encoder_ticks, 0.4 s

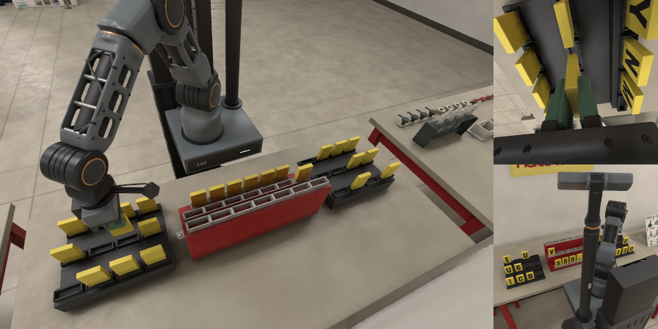R joints 43 21 104 0 55 -131, 385 -306 146, 1 -1 -100, 100 -4 1, 11. Torso joints 473. Base. Camera 730 -173 658, -57 32 -76, 42 91 6
2540,2288,3226,2047,2671,557,11,473,0,0,2048

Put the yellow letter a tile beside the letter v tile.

2461,2183,3289,2046,2716,636,0,473,0,0,2048
